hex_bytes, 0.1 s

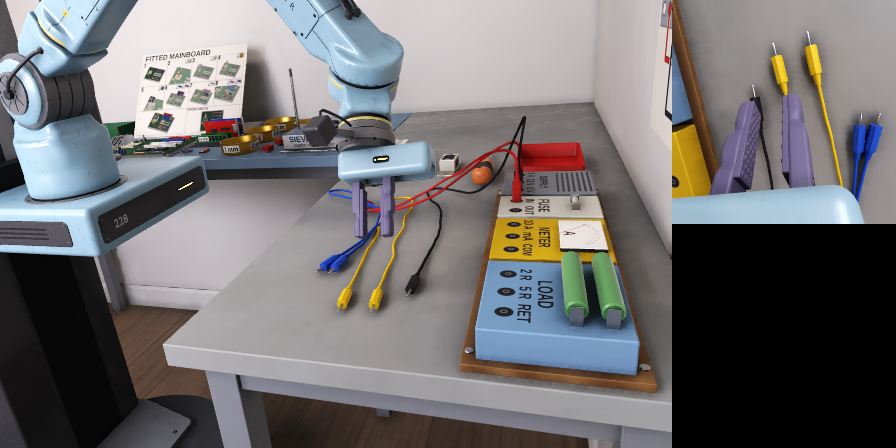R 8 218 558, -10 84 -54, -95 8 31, 19. Base. Camera 296, -4 35 93, 99 12 0

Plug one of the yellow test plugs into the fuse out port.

7FA8148607F6878784BD7800800800
